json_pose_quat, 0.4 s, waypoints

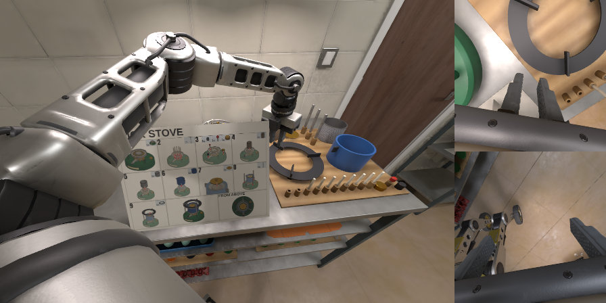R 250 -379 213, 0 0 -100, 0 -100 0, 110. L 573 137 148, 11 -2 -99, -22 -98 0, 22. Base. Head 33 41. Camera 111 46 479, 63 41 -66, 54 -84 0
{"right": {"position": [0.250, -0.379, 0.213], "rotation": [0.000, -1.000, 0.000, 0.000], "gripper": 0.110}, "left": {"position": [0.573, 0.137, 0.148], "rotation": [0.006, 0.993, -0.108, 0.056], "gripper": 0.022}, "base": [0.000, 0.000, 0.000], "head": [0.576, 0.717]}

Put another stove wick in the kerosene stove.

{"left": {"position": [0.523, -0.018, 0.121], "rotation": [0.009, 0.991, -0.107, 0.084]}}
